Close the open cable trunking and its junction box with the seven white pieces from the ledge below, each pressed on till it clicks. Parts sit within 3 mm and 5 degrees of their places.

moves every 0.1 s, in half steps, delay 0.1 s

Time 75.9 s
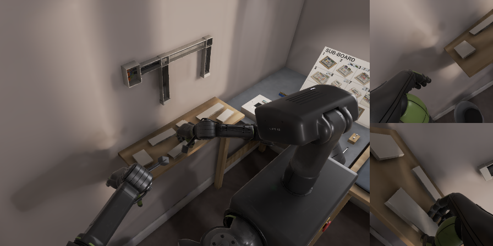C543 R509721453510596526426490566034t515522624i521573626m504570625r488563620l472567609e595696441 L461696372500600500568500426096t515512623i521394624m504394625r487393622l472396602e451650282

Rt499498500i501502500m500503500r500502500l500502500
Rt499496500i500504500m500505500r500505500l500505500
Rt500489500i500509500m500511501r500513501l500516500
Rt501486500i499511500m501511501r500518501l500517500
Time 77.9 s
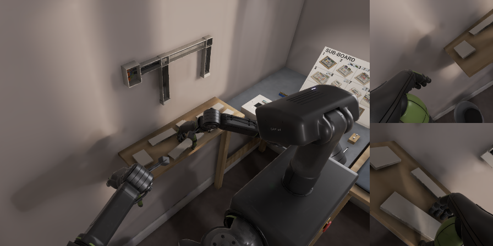C543 R510722454499600500424500565057t515511624i521583626m504583625r488583621l472586609e602697442 L461696372500600500568500426096t515512623i521394624m504394625r487393622l472396602e451650282

R503504498494498501500m499500501
R506500499492498505500t500506501i500495500m499495501r500494500l500494500
Rt500512500i500489499m500488500r500488500l500488500
Rt500512500i500489500r500488500l500488500
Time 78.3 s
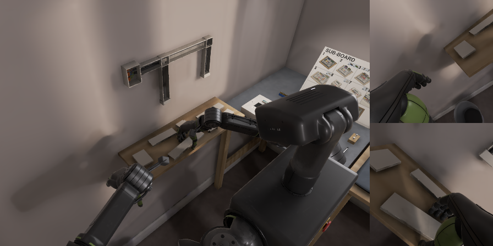C543 R510722454496600496424500564053t515513625i521580626m504582626r488580621l472582609e604697442 L461696372500600500568500426096t515512623i521394624m504394625r487393622l472396602e451650282

Rt500502500i500497500m500496500r500495500l500496500
Rt501515497i500492499m500498500r500498500l500498500
Rt503533489i500484496m500494498r500496499
Rt504543482i499477493m501489497r500493498
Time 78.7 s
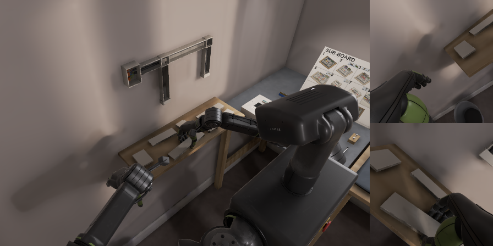C543 R510722454496600496424500564037t516522624i521573625m504574625r487573622l472574609e604697442 L461696372500600500568500426096t515512623i521394624m504394625r487393622l472396602e451650282

R502498499t504540483i499476492m501489496
R502492499t503541482i499472491m501486496l500496500
R502476499t502540483i500473492
R502460499t501537485i500474493m500487497r501494499
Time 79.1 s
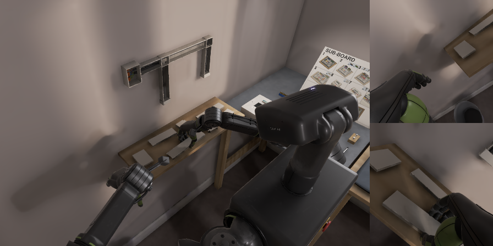C543 R510721454497600496424500564035t517524624i520574625m504573624r487572621l472571609e604697442 L461696372500600500568500426096t515512623i521394624m504394625r487393622l472396602e451650282

R502460499t501534487i500477494m500489497r501495499
R502468499t500531489i500481495m500491497
Rt499526492i500483496m500492498r500496499
R502492499t499523493i500485496m500493498
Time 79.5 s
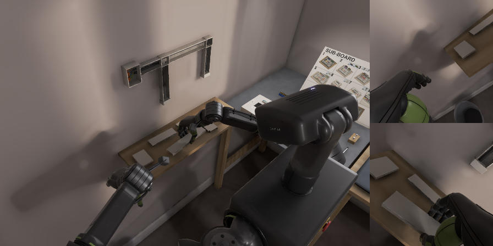C543 R510714454497600496424500564035t517523624i521573625m504573625r488572621l472569609e602694444 L461696372500600500567500426096t515512623i521394624m504394625r487393622l472396602e451650282

Rt498522494i500485497r500497500
Rt498521494i500486497m501494498
Rt499523494i500486497
R503488501502500503500t500525493i499485497r501495499
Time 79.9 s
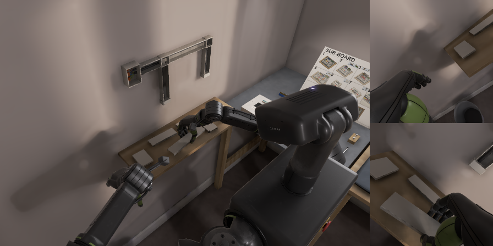C543 R510714454497600496424500564036t515522624i521573625m504573625r487572622l472569609e602694444 L461696372500600500568500426096t515512623i521394624m504394625r487393622l472396602e451650282

R506474501504500507500t501528491i499483496m500492498e507490507
R508456502512500511500t501530491e514486510
R509442504518500517500
R511434507521500522500
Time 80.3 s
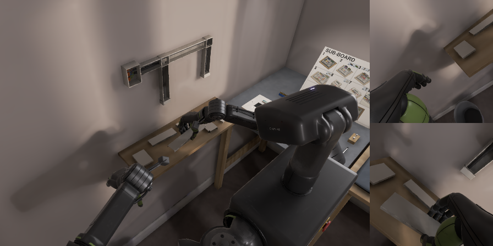C543 R510707454491600502424491564036t515522624i521572625m504573625r488572622l472569609e604692445 L461696372500600500567500426096t515512623i521394624m504394625r487393622l472396602e451650282

R514432510523500526500
R516432514525502525500t501528491
R517432515525502525500
R516434518526500526500
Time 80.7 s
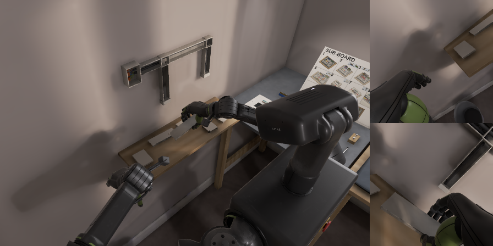C543 R512693458473594520428467561035t515522624i521572625m504573625r488572622l472569609e610691446 L461696372500600500568500426096t515512623i521394624m504394625r487393622l472396602e451650282

R514436519526500526500
R517436523525502525500t501527492i500484496
R518436524525502525500
R516438525526500526500e537492498
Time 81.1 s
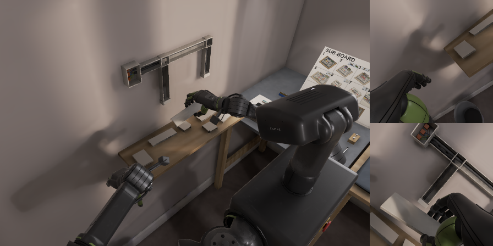C543 R515678463457582538437443552036t515522624i521572625m504573625r488572622l472569609e617690446 L461696372500600500568500426096t515512623i521394624m504394625r487393622l472396602e451650282

R516440525526500526500e538494497
R517440527526500526500t502526492m500493498
R515442528524500527500i499485496
R513442532524500527500
